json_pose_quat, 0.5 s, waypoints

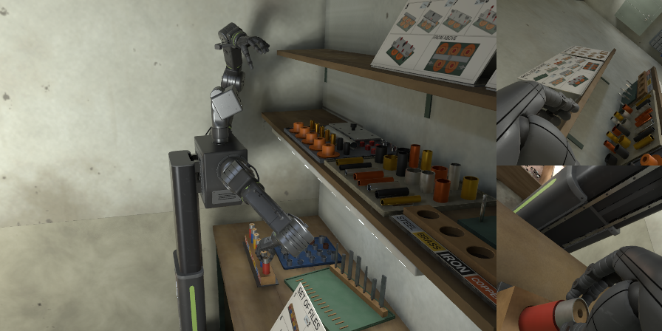R 193 -129 911, 9 25 -96, -88 46 4, 18, tips 10 23 104, 19 52 105, 4 54 105, -8 36 47, -19 35 43. L 179 -84 1701, 30 -53 -80, -18 79 -59, 81, tips 13 10 103, 18 -89 104, 3 -90 105, -11 -90 102, -24 -88 86. Base. Camera -227 -1563 1816, 23 92 -32, 97 -25 -2
{"right": {"position": [0.193, -0.129, 0.911], "rotation": [0.105, -0.510, 0.849, 0.085], "gripper": 0.018, "thumb": [0.010, 0.023, 0.104], "index": [0.019, 0.052, 0.105], "middle": [0.004, 0.054, 0.105], "ring": [-0.008, 0.036, 0.047], "little": [-0.019, 0.035, 0.043]}, "left": {"position": [0.179, -0.084, 1.701], "rotation": [0.115, -0.135, 0.938, -0.298], "gripper": 0.081, "thumb": [0.013, 0.010, 0.103], "index": [0.018, -0.089, 0.104], "middle": [0.003, -0.090, 0.105], "ring": [-0.011, -0.090, 0.102], "little": [-0.024, -0.088, 0.086]}, "base": [0.000, 0.000, 0.000]}

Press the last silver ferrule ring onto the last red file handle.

{"right": {"position": [0.193, -0.129, 0.898], "rotation": [0.103, -0.511, 0.850, 0.084], "gripper": 0.003, "thumb": [0.016, 0.055, 0.087], "index": [0.017, 0.035, 0.098], "middle": [0.004, 0.036, 0.096], "little": [-0.018, 0.035, 0.043]}, "left": {"position": [0.180, -0.084, 1.701]}}
